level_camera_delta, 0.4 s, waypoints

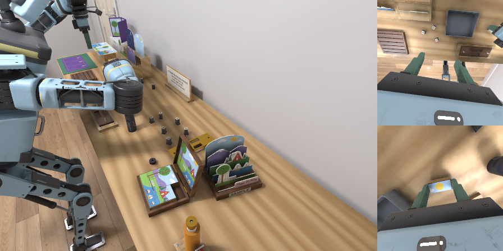R -304 574 940, 15 99 1, 12 0 -99, 55. L -507 322 1153, 0 100 0, 38 0 -92, 74. Base. Camera 605, -2 59 81, 100 4 0

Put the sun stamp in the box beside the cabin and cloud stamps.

R500474500500500500491 B500500500
